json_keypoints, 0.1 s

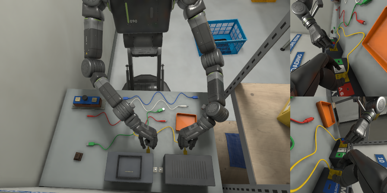R 643 26 82, 65 0 -76, 7 100 6, 15, tips 15 26 125, 15 68 126, 6 43 74, -10 40 66, -21 39 59. L 648 202 84, 66 -5 -75, 3 100 -3, 15, tips 15 -26 124, 16 -68 125, 6 -44 74, -10 -40 66, -21 -39 59. Base. Camera 802 29 901, -46 -2 -89, 0 100 -3
{"right": {"points": [564.6, 26.0, 173.5, 641.5, 8.7, 81.4, 643.8, 43.4, 83.3], "thumb": [15.1, 25.7, 124.8], "index": [14.9, 67.7, 125.5], "middle": [6.1, 43.4, 74.3], "ring": [-10.1, 40.1, 66.0], "little": [-21.3, 38.9, 59.5]}, "left": {"points": [568.8, 207.8, 174.6, 648.2, 219.4, 83.7, 647.1, 184.8, 84.9], "thumb": [15.2, -26.2, 124.4], "index": [15.5, -67.7, 125.4], "middle": [6.2, -43.9, 73.9], "ring": [-9.7, -39.9, 65.8], "little": [-21.0, -38.6, 59.4]}, "base": [0.0, 0.0, 0.000]}

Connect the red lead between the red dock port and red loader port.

{"right": {"points": [564.3, 26.0, 173.5, 641.2, 8.4, 81.4, 643.5, 43.4, 83.4], "thumb": [14.8, 25.2, 124.8], "index": [15.2, 67.7, 125.5], "middle": [6.0, 43.3, 74.3], "ring": [-10.2, 40.1, 66.2], "little": [-20.9, 38.9, 59.5]}, "left": {"points": [568.7, 207.9, 175.2, 648.1, 219.5, 84.3, 647.0, 184.8, 85.5], "thumb": [15.1, -26.5, 124.4], "index": [15.4, -67.7, 125.4], "middle": [6.0, -44.2, 73.7], "ring": [-9.8, -40.0, 65.7], "little": [-20.7, -38.6, 59.4]}, "base": [0.2, 0.0, 0.000]}
